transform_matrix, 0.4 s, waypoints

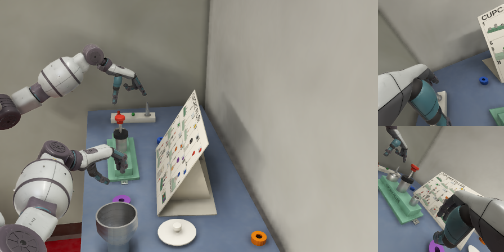R 584 -3 107, 43 15 -89, 84 30 46, 42, tips 21 27 153, 34 89 155, 9 90 155. L 745 533 158, 14 -8 -99, -98 -12 -13, 86, tips 21 14 152, 22 -130 153, 8 -55 93. Base. Camera 442 -1226 914, 29 84 -45, 95 -31 3
right matrix: -0.338 0.835 0.434 0.584 0.941 0.305 0.145 -0.003 -0.011 0.458 -0.889 0.107; gripper: 0.042; thumb: 0.021 0.027 0.153; index: 0.034 0.089 0.155; middle: 0.009 0.090 0.155
left matrix: 0.105 -0.985 0.140 0.745 -0.990 -0.117 -0.082 0.533 0.097 -0.130 -0.987 0.158; gripper: 0.086; thumb: 0.021 0.014 0.152; index: 0.022 -0.130 0.153; middle: 0.008 -0.055 0.093
base: 0.000 0.000 0.000

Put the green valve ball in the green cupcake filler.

right matrix: -0.337 0.835 0.434 0.584 0.941 0.305 0.145 -0.003 -0.011 0.458 -0.889 0.107
left matrix: 0.295 -0.953 0.067 0.769 -0.955 -0.297 -0.007 0.604 0.026 -0.061 -0.998 0.104; index: 0.022 -0.129 0.153
